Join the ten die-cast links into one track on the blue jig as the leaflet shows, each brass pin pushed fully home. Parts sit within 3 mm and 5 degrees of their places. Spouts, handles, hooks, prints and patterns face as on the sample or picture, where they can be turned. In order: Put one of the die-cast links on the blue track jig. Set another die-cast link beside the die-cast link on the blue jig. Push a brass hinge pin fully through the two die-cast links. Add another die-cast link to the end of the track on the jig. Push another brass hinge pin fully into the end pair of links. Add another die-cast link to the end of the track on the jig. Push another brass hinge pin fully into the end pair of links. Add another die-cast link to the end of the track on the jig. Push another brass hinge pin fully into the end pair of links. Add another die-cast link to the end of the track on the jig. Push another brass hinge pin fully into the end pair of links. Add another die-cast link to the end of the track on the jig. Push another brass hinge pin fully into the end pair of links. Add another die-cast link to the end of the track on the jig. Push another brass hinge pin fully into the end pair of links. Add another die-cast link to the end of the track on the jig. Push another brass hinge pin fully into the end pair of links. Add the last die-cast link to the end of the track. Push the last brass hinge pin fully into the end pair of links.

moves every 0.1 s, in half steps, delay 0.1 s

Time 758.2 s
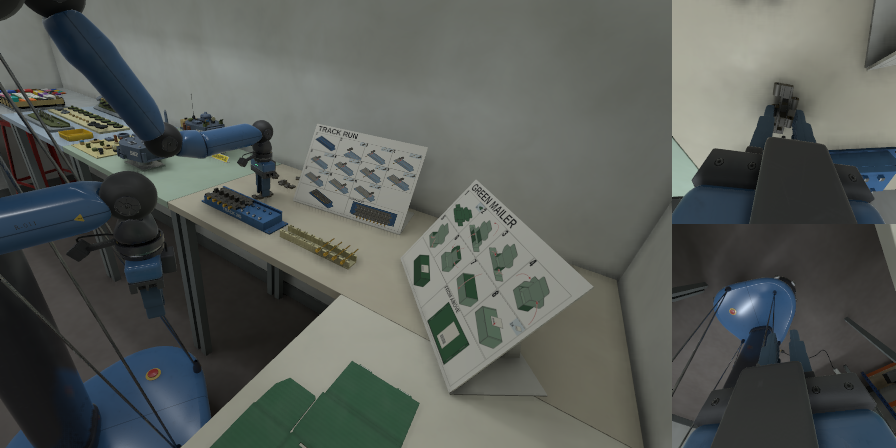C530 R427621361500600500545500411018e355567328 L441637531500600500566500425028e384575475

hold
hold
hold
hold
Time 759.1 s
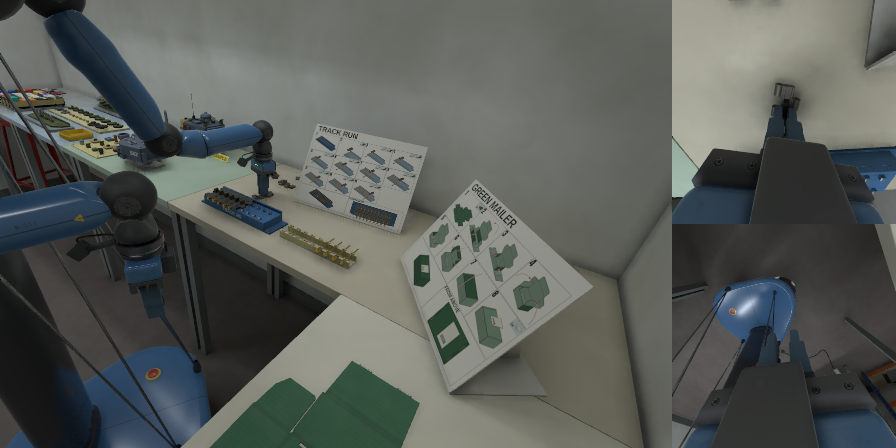C530 R427621361500600500545500411018e355567328 L441637531500600500565500424007e384575475

L500458478500494500500
L498444461500492500500
L495440438500488500500
L497442422500486500500
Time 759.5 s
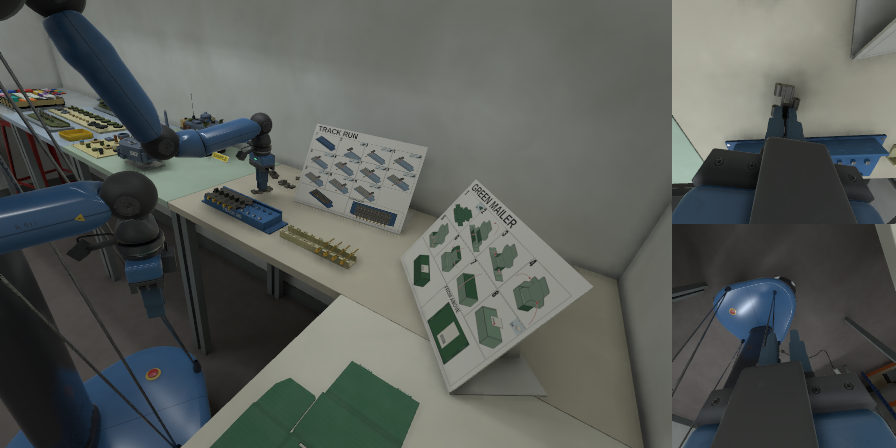C530 R427621361500600500545500411018e355567328 L441628527500600500568500427007e383577472

L495456415500484500500
L496470413497484501500
L496486413497484501500
L497498416500484500500
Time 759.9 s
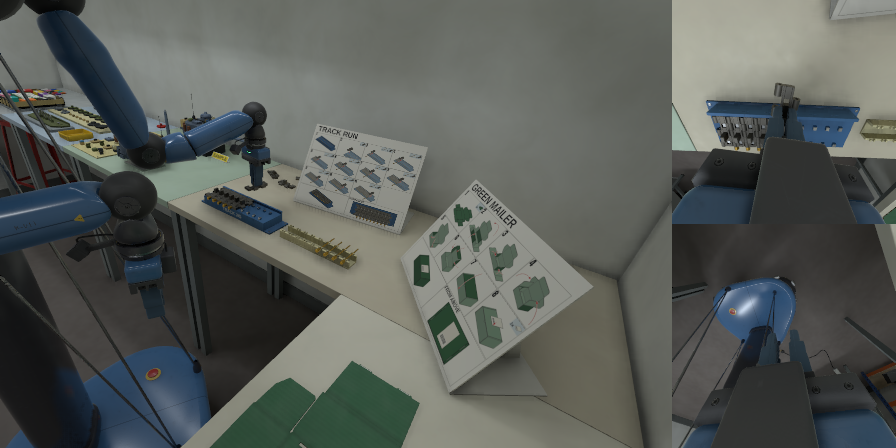C530 R427621361500600500545500411018e355567328 L440618509500600500576500435007e378581463

L498504427500486500500
L497506439498488499500
L498518461498492499500
L499526480
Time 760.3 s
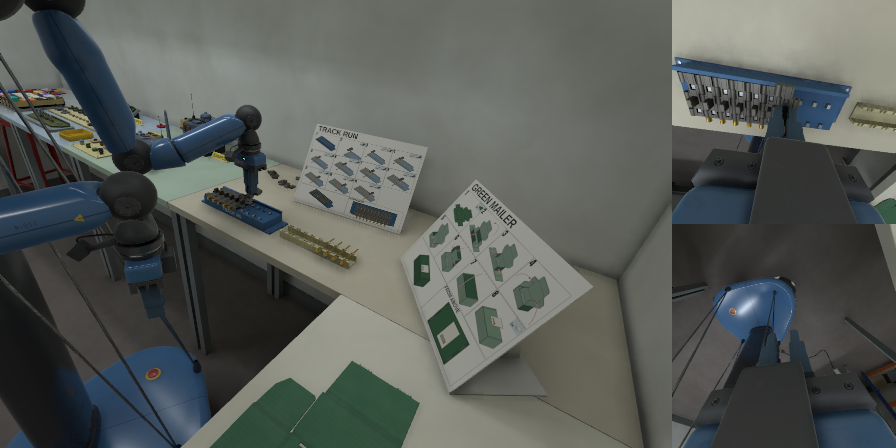C530 R427621361500600500545500411018e355567328 L440618492500600500583500444007e372583456

L500524494
L501518498
L500508500
hold
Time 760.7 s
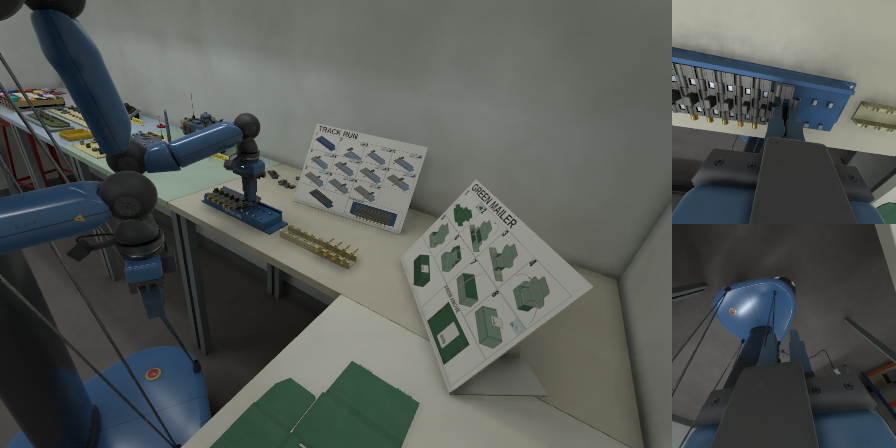C530 R427621361500600500545500411018e355567328 L440623490500600500583500445007e370584454

hold
hold
L496502500
L491506501499500502500
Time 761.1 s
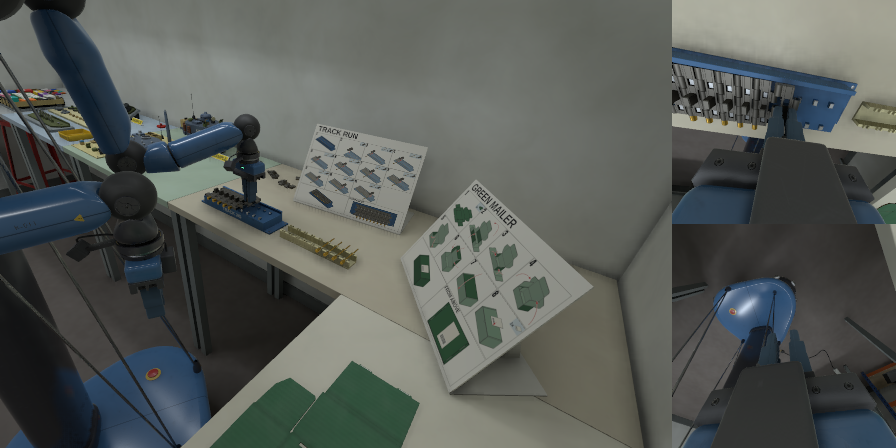C530 R427621361500600500545500411018e355567328 L439624490500600500583500445007e370584454

L493508502
L496510500
L498510499
L500510500
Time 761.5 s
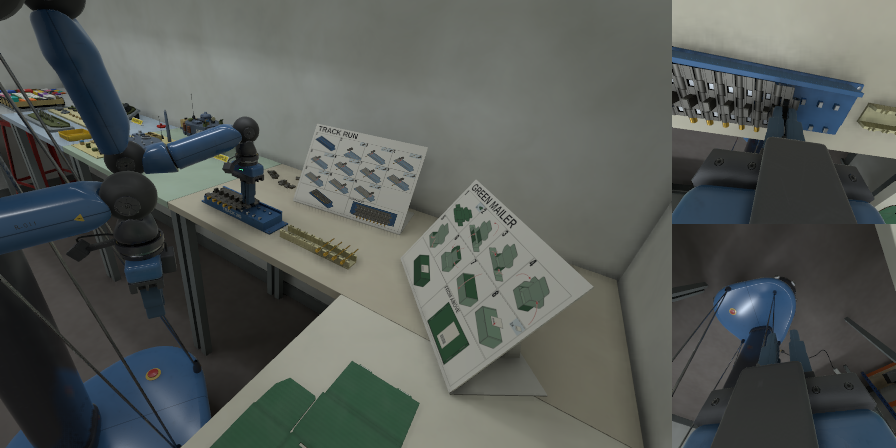C530 R427621361500600500545500411018e355567328 L438626490499600500583500445007e369584454

L500510500
L500512500
L500508500
hold
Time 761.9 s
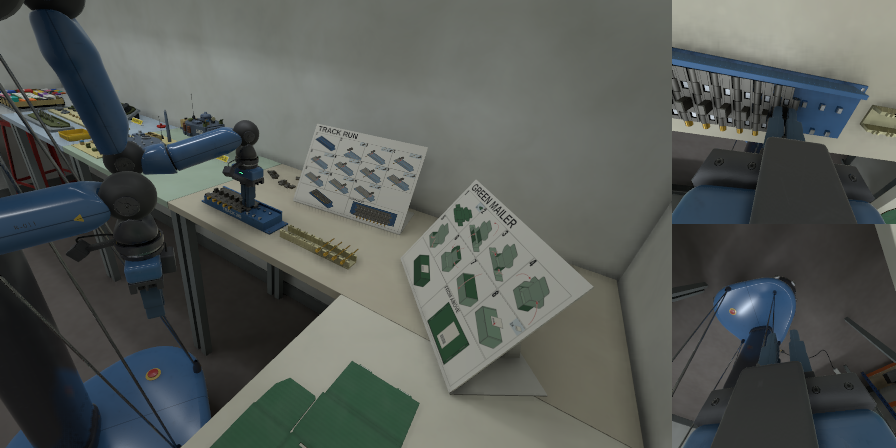C530 R427621361500600500545500411018e355567328 L438628490499600500583500445007e369584454

hold
L500502500500500500511
hold
hold
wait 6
